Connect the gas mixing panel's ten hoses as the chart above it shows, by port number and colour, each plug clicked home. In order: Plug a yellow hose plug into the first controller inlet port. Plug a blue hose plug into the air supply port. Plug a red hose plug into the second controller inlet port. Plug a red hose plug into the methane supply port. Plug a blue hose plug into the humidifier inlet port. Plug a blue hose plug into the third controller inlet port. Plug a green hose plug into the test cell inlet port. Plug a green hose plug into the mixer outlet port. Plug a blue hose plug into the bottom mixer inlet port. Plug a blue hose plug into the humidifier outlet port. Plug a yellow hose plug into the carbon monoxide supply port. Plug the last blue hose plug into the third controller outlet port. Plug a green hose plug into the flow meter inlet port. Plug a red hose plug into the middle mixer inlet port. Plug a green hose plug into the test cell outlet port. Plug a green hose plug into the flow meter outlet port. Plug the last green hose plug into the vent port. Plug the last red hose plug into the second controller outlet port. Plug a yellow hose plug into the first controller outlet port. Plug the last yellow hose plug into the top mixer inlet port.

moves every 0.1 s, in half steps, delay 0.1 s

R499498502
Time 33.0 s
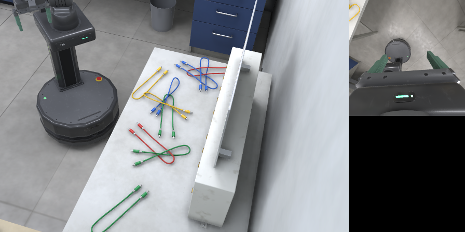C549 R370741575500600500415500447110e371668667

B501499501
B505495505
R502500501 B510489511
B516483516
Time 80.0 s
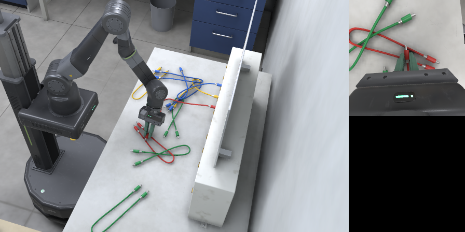C549 R489841513485593466409500542013e457707549

R497484501
R499464502500496500500
R511442512500484500500
R524428527500472500500
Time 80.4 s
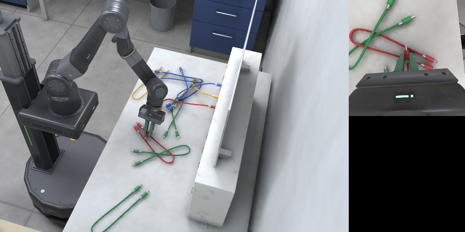C549 R489838513485593466409500541013e454704549

R543426547499460502500
R560432565499452502500
R572444578500450500500
R577456584500450500500
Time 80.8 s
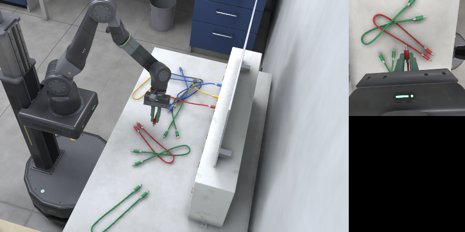C549 R499822523495592462401500513013e444698556

R580466587500450500500
R581474589501450498500
R581480589501450498500
R581484589501450498500
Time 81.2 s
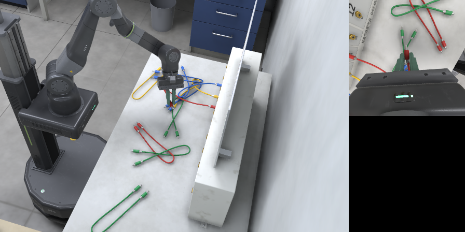C549 R517814542509592463403500475013e444698564

R583486590501450498500
R583490590500450500500
R583492590500450500500
R583494590503450499500
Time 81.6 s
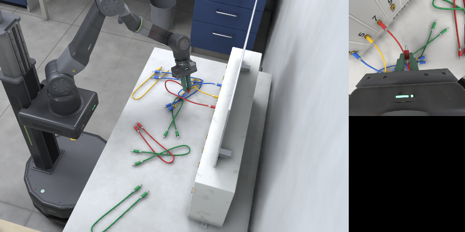C549 R536812562523592469420499440013e449703572

R584494588503448499500
R583496584501446498500
R574496568501448498500
R564496548501454498500
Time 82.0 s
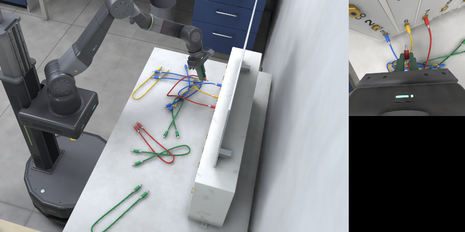C549 R555811582533592480450499413013e457711579

R550496521501472498500
R534498499
R517496493502498501500
hold
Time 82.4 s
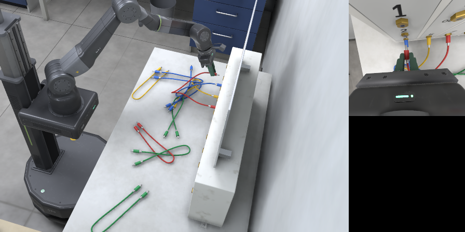C549 R568811588537592488471500404013e464717580

hold
hold
hold
hold
